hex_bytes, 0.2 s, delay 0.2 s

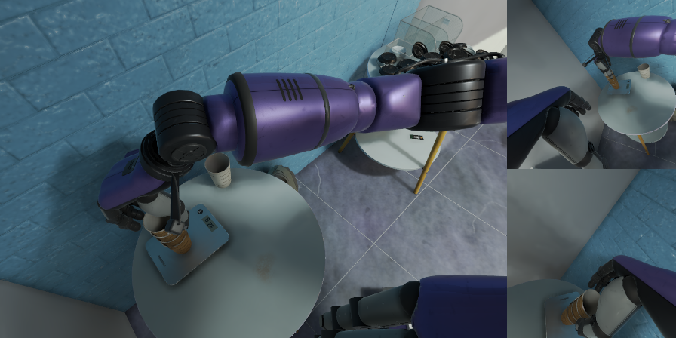R -272 569 258, 1 100 0, -100 0 8, 92, tips 26 22 217, 37 141 220, 7 141 219, -22 142 213, -48 145 191. L 173 385 13, 0 100 0, 100 0 -8, 168, tips 26 19 216, 37 -182 218, 7 -183 219, -22 -184 213, -49 -181 180. Camera 780, -5 81 58, 100 7 0

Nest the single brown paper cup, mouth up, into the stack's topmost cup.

80580374A800800800722800800800800800800800800800800800800800800800800800800800800800000800800800800800800800800800800800800800800800
